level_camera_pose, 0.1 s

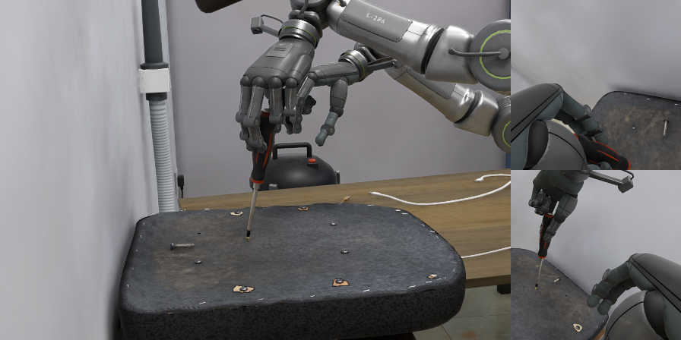R 84 298 1537, -33 87 -37, -78 -47 -42, 44, tips 18 24 148, 28 86 149, 8 86 149, -12 48 79, -26 47 71. L -1 262 1297, -9 99 -5, 50 9 86, 19, tips 17 -36 147, 28 -71 149, 8 -75 149, -12 -50 67, -26 -49 61. Camera 672, -1 23 97, 100 4 0
R521574634467587463422453458044t500500500i500500500m500500500r500500500l500500500 L500566574491599495550509586019t500500500i500500500m500500500r500500500l500500500

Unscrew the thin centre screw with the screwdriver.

R521575634467587463422453458044m500501499r500500499 L501567575492599494540509591004t504476492i498509497m499513494l501500500
